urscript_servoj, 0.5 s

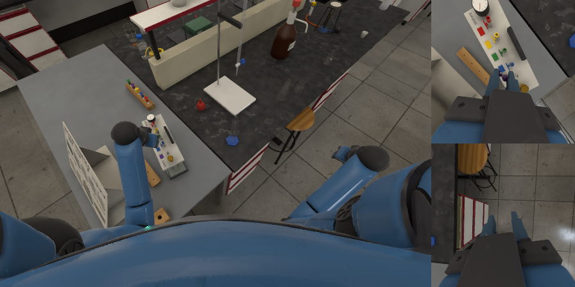R joints 52 -2 125 6 -95 -10, 357 -529 225, 37 -30 -88, -63 -77 0, 36. L joints 5 0 126 4 -104 -17, 477 235 230, 38 -4 -92, -22 -97 -5, 19. Torso joints 827. Base. Camera 95 -4 885, 48 -3 -88, -6 -100 0
servoj([0.9036, -0.0272, 2.1779, 0.1077, -1.6605, -0.1819]) # right
rq_move(157) # right
servoj([0.0882, -0.0035, 2.2077, 0.0715, -1.8192, -0.2920]) # left
rq_move(203) # left
set_torso([0.827])
set_base([0.000, 0.000, 0.0000])

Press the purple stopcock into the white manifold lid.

servoj([-0.1323, 0.0270, 2.1515, -0.1431, -1.9408, 0.4766]) # left
rq_move(255) # left
set_base([0.000, 0.000, 0.0001])
